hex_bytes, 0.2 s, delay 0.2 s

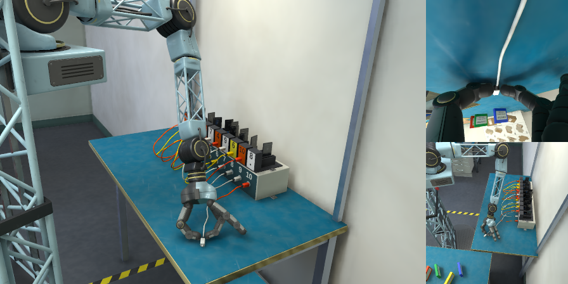R -7 684 913, 14 84 -52, 99 -15 2, 11, tips 0 -18 158, 30 125 157, 0 16 160, -30 125 157. Camera 1493, 1 37 93, 100 -4 0

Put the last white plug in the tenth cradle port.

800800800800800800FFF8008067E98007E581B8007CE7D68007E681B
